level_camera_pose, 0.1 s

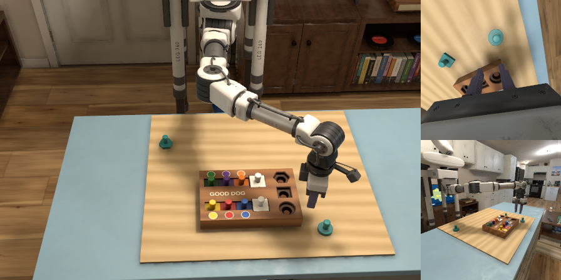R 271 982 767, 0 100 1, -21 1 -98, 34. Base. Camera 1093, 0 71 71, 100 0 0
R568746442500600501479501402034 B500500500

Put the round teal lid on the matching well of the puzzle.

R576749435500600500479500402034
